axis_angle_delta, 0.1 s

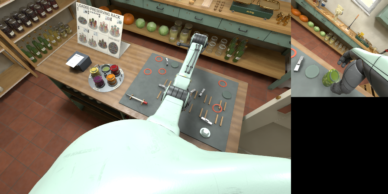R 680 -512 113, 1 0 -100, 73 -68 1, 71, tips 19 11 149, 31 101 150, 8 102 150, -13 49 80. Head -17 60. Camera 94 -19 796, 48 -14 -87, -29 -96 0

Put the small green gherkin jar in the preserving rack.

position: -0.1 0.0 -1.9; rotation: 0.09 0.05 -0.99 0.5; gripper: 6.6; thumb: 0.0 0.2 0.0; index: 0.0 -0.2 0.0; middle: 0.0 -0.1 0.0; ring: 0.0 -0.1 0.0
